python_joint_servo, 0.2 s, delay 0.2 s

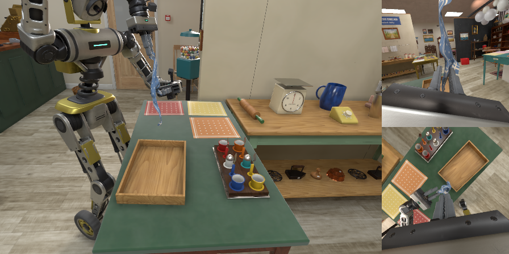R joints 151 11 -118 101 -50 71 76, 389 -12 421, 31 -3 -95, -8 -100 0, 2. L joints 10 31 -23 108 123 -49 -100, 406 40 244, 19 -97 13, -91 -23 -33, 18. Torso joints 428. Base. Camera 909 -700 543, -38 80 -46, 89 45 4
right.servo_j([2.633, 0.188, -2.061, 1.768, -0.867, 1.231, 1.332])
right.gripper.move(0.002)
left.servo_j([0.166, 0.549, -0.396, 1.886, 2.145, -0.855, -1.741])
left.gripper.move(0.018)
torso.move(0.428)
base.move(0.000, 0.000, 0.000)

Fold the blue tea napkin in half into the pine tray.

right.servo_j([2.634, 0.188, -2.061, 1.768, -0.866, 1.232, 1.333])
right.gripper.move(0.000)
left.servo_j([0.177, 0.541, -0.408, 1.886, 2.132, -0.845, -1.731])
left.gripper.move(0.006)
